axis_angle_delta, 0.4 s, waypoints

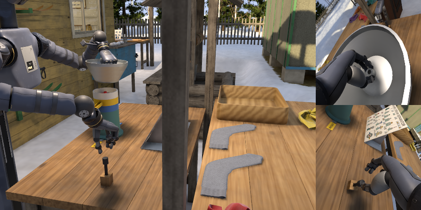R 496 -342 149, 0 0 -100, 55 84 0, 35, tips 15 22 125, 24 72 126, 7 72 125, -10 40 66, -22 39 59. L 446 164 328, 0 0 -100, -54 84 0, 15, tips 15 -29 124, 24 -60 125, 6 -58 126, -10 -43 56, -22 -42 51. Base. Camera 669 -1314 614, 3 96 -29, 100 -3 -1

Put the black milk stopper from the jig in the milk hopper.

right position: 0.2 -1.2 -0.6; rotation: -0.84 -0.12 0.53 0.4; gripper: 3.6; thumb: 0.0 0.0 0.0; index: -0.1 0.0 0.0; middle: 0.0 0.0 0.0; ring: 0.0 0.0 0.0; little: 0.0 0.0 -0.1
left position: -0.9 -2.0 -3.2; rotation: -0.07 0.00 -1.00 5.6; gripper: 0.1; thumb: 0.1 -1.3 -0.4; index: -0.2 0.8 -0.2; middle: 0.0 0.5 -0.3; ring: 0.0 0.0 0.0; little: 0.1 0.0 0.0
base: 0.0 0.0 0.0
